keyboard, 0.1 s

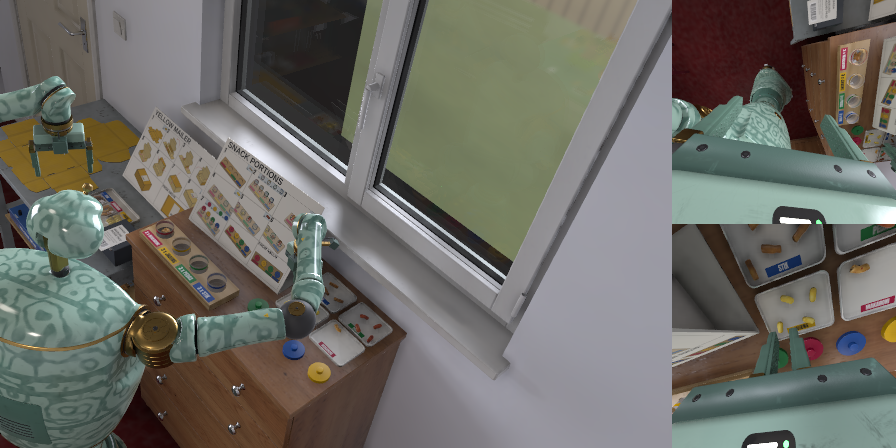R 111 1355 1292, 0 100 0, 61 0 -79, 16. L -516 1073 1322, 0 100 0, 95 0 32, 110. Base. Camera 2404, 10 65 75, 99 -16 0

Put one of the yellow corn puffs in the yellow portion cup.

R> d15 f9 s8 e3
